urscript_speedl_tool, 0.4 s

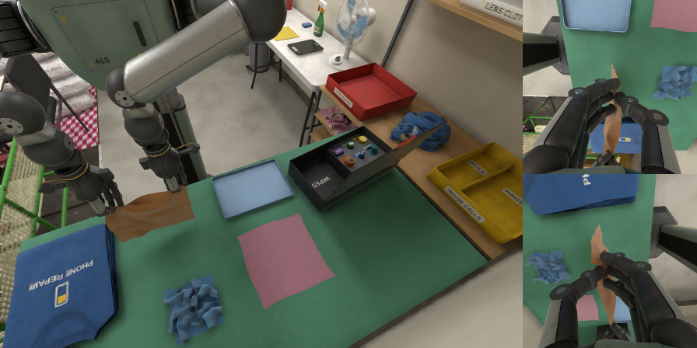R -417 578 320, 0 100 1, -36 0 93, 1, tips 0 -16 143, 23 -5 144, 0 2 145, -23 -6 144. L -248 578 388, 0 100 1, 36 1 -93, 0, tips 0 16 143, 23 6 144, 0 -1 147, -23 5 144. Base. Camera 820, 0 81 59, 100 0 0

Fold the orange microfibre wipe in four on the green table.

speedl(in_tool([0.005, -0.046, 0.079, 0.02, -0.01, 0.00]), a=5) # right
rq_move(255) # right
set_thumb([0.000, 0.000, 0.000]) # right
set_index([0.000, 0.000, 0.000]) # right
set_middle([0.000, 0.000, 0.000]) # right
set_ring([0.000, 0.000, 0.000]) # right
speedl(in_tool([-0.002, 0.069, 0.058, -0.01, 0.00, 0.00]), a=5) # left
rq_move(255) # left
set_thumb([0.000, 0.000, 0.000]) # left
set_index([0.000, 0.000, 0.000]) # left
set_middle([0.000, 0.000, 0.000]) # left
set_ring([0.000, 0.000, 0.000]) # left
set_base([0.000, 0.000, 0.000])
